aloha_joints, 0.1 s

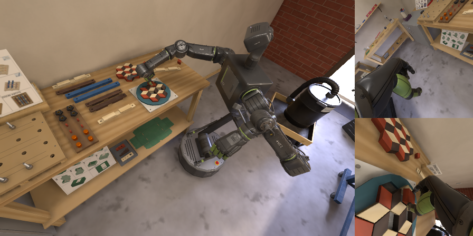R joints 94 15 -116 48 87 -112 109, 543 -265 77, -42 -1 -91, 1 -100 1, 17, tips 15 24 124, 16 68 125, 6 45 62, -10 43 56, -22 42 51. L joints 131 98 -91 126 84 -97 39, 335 431 282, 1 0 -100, -97 -26 -1, 29, tips 14 -16 124, 15 -77 125, 6 -43 74, -10 -41 66, -21 -39 59. Torso joints 421. Base. Camera 647 678 889, -23 -57 -79, -97 20 14
[2.289, 1.712, -1.584, 2.200, 1.459, -1.700, 0.687, 0.30, 0.014, -0.016, 0.124, 0.015, -0.077, 0.125, 0.006, -0.043, 0.074, -0.010, -0.041, 0.066, -0.021, -0.039, 0.059, 1.643, 0.261, -2.028, 0.843, 1.513, -1.947, 1.906, 0.18, 0.015, 0.024, 0.124, 0.016, 0.068, 0.125, 0.006, 0.045, 0.062, -0.010, 0.043, 0.056, -0.022, 0.042, 0.051, 0.421, 0.000, 0.000, 0.000]

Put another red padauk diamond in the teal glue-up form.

[2.289, 1.712, -1.584, 2.200, 1.459, -1.700, 0.687, 0.30, 0.015, -0.015, 0.124, 0.015, -0.077, 0.125, 0.006, -0.044, 0.074, -0.010, -0.041, 0.065, -0.022, -0.040, 0.058, 1.639, 0.261, -2.027, 0.837, 1.513, -1.946, 1.899, 0.02, 0.016, 0.037, 0.121, 0.017, 0.056, 0.122, 0.006, 0.045, 0.062, -0.010, 0.043, 0.055, -0.022, 0.042, 0.050, 0.421, 0.000, 0.000, 0.000]
